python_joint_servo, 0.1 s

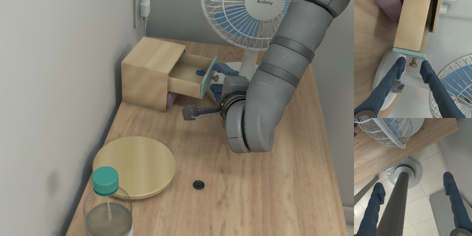R joints 109 19 -90 107 -106 110 -156, 416 0 319, 0 0 -100, 47 -88 0, 124. L joints 89 -19 144 112 114 134 67, 570 227 83, 85 -47 -24, 19 -15 97, 32. Camera 13 775 592, 61 -48 -63, -58 -82 6
right.servo_j([1.908, 0.334, -1.570, 1.872, -1.857, 1.927, -2.718])
right.gripper.move(0.124)
left.servo_j([1.550, -0.338, 2.520, 1.950, 1.996, 2.345, 1.161])
left.gripper.move(0.032)

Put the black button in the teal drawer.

left.servo_j([1.588, -0.367, 2.491, 2.040, 1.972, 2.288, 1.188])
